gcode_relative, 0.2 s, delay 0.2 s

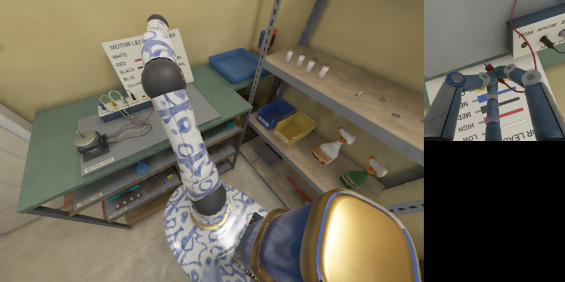R 594 -300 155, 42 0 -91, 84 39 38, 0, tips 0 -3 139, 10 2 144, -10 2 144. Camera -17 91 552, 34 -48 -81, -82 -58 0

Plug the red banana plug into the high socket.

G91 G1 X16.2 Y16.7 Z0.6 A4.3 B-5.7 C-3.9 S23.3
